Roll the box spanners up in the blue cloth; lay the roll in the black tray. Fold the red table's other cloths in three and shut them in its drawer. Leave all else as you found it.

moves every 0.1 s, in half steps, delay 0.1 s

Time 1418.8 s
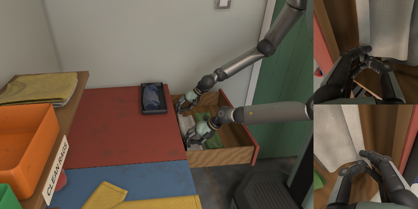C533 R533691531438578500422438501000t500500642i523494642m500513649r477494642e648606552 L539691462439578514576563483000t500498641i523505642m500485650r477505642e632601400

R521504502500502494500 L521504500498500494500
R521504500501500496500 L521504502498500494500
R521504500501500496500 L521506502498500494500
R521506502500500494500 L521508500498500494500
R521508502500500494500 L521510500498500494500e499502498
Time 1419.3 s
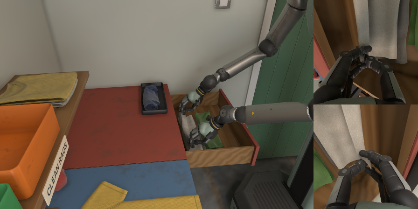C533 R538693532442581501419442501000t500500642i523494642m500513649r477494642e651606553 L544693462443581512579559482000t500498641i523505642m500485650r477505642e633602400

R521510500500500494500e502500506 L521510500500500494500
R519510500 L519510500501500496500i500501500
R517510501501500496500 L519512500499500496500
R519512500500500494500 L519512500498500494500
R515510500498500494500 L516510499498500494500m500521492
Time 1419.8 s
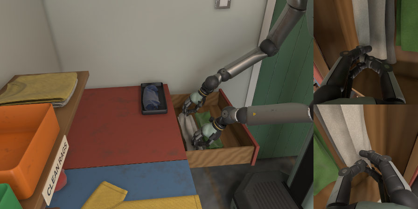C533 R543696532446584501416446501000t500500642i523494642m500513649r477494642e653606554 L549696463447584512582554481000t500498641i523505642m500485650r477505642e634603399

R513508500499500496500 L512508498499500496500
R510504499 L510506499
R508502500
L504500499
R502498499
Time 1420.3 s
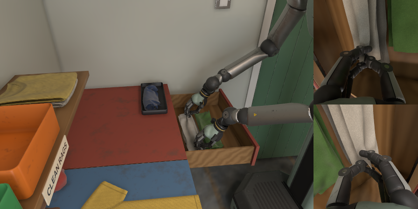C533 R546699533448586501414448502000t500500642i523494642m500513649r477494642e654607554 L552699463449586511583552481000t500498641i523506642m500485650r477505642e635603400

hold
hold
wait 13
R506498498501500497500 L506498498501500496500
R508498500500498494500t500512493 L510498499500500494500
R508498500500498494500t500507496i500504502m500484494r500503502 L510498499500500494500t500496498i500496501m500518493r500496501
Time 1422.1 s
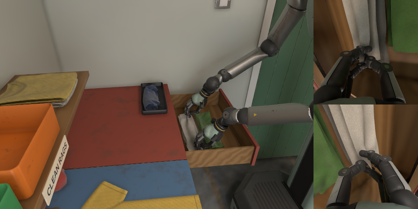C533 R546699533449586501414449501000t500500642i523494642m500513649r477494642e654607554 L552699463450586511584551481000t500498641i523506642m500485650r477505642e635603400

R506496500t500499500i500507503m500489496r500507503 L508498500t500503502i500492503m500514495r500493503
R506496498t500490502i500514504m500496497r500514504 L506498500499500498500t500512504i500486504m500507496r500487504
R506496498499500498500t500493503i500508503m500492497r500509503 Lt500510504i500491503m500510496r500492503
Rt500489503i500508502m500495496r500509502 L504496499t500514504i500492502m500507496r500492502
Rm500495497r500503501 Li500497501m500507497r500497501
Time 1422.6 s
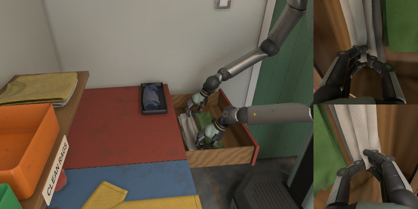C533 R548698533452588500412452501000t500494644i523504646m500511648r477505646e654606554 L554699463453588511586548481000t500505643i523495646m500488648r477495646e636603400

Rt500490501i500506501m500500498r500506501 L502496499499500498500t500511501i500495500m500501497r500494500
R502496499502500499500t500495500i500502500m500499499r500502500 L502496499t500502500i500498500m500499499r500498500
R504496501i500504500m500505501r500505500 L504496499t500502500i500495501m500494501r500495500
R506494500t500501499i500502500m500504501r500502500 L506496498t500499499r500497500
R511492501499500498500t500498499i500505500m500507501r500505500 L510494497t500503499i500494500m500493501r500494500
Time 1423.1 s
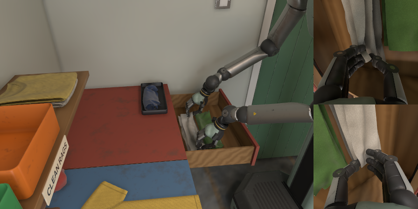C533 R548698533453588501412453500006t500485646i523510647m500508646r477510647e654606554 L554698463454588510586547481006t500515645i523490646m500491645r477490646e636603400

R513490502t500495500i500508500m500508501r500507500 L514490498499500498500t500506500i500492500m500491501r500492500
R516486503499500498500t500492500i500509500m500509500r500509500 L516486497t500508500i500492500m500491500r500492500
R516482503t500499500i500501500m500501500r500501500 L516482497499500498500t500501500i500499500m500499500r500499500
R515478502t500498500i500502500m500502500r500502500 L516478497500500500500t500502500i500498500m500498500r500498500
R512474498501500502500t500499500i500501500m500501500r500501500 L512476498501500502500t500502500
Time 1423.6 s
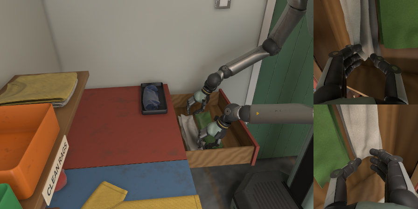C533 R551695534454589501411454501020t500480645i523518647m500518647r477518647e657606556 L558695463455589510587546480022t500520645i523481647m500481647r477481646e638604397

R508470500501500504500t500495500i500505500m500505500r500505500 L510474497501500504500t500504500i500496500m500496500r500496500
R508472500501500504500t500499500i500501500m500501500r500501500 L508472500t500501500i500499500m500499500r500499500
R506472498499500504500t500496500i500504500m500504500r500503500 L508472500501500504500t500503500i500497500m500497500r500497500
R506476498499500504500r500502500 L504474501501500504500
R504478499 L504480499501500504500
